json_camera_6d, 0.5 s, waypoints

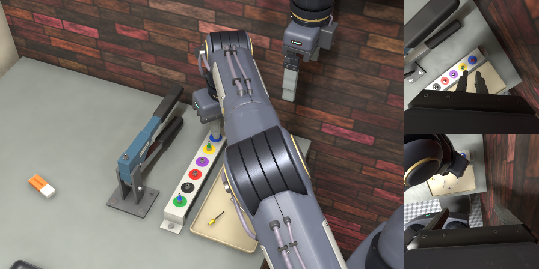R 176 -109 989, 2 68 73, 46 -66 60, 110. L 39 -10 1127, -2 59 81, 91 -32 26, 18. Camera 1688, -2 -68 -74
{"right": {"position": [0.176, -0.109, 0.989], "rotation": [-0.888, -0.327, 0.323, 0.459, -0.657, 0.598], "gripper": 0.110}, "left": {"position": [0.039, -0.010, 1.127], "rotation": [-0.414, -0.740, 0.530, 0.910, -0.323, 0.259], "gripper": 0.018}}

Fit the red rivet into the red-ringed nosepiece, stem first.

{"right": {"position": [0.176, -0.109, 0.989], "rotation": [-0.888, -0.327, 0.323, 0.459, -0.657, 0.597], "gripper": 0.110}, "left": {"position": [0.029, -0.015, 1.158], "rotation": [-0.366, -0.829, 0.423, 0.927, -0.285, 0.243], "gripper": 0.018}}
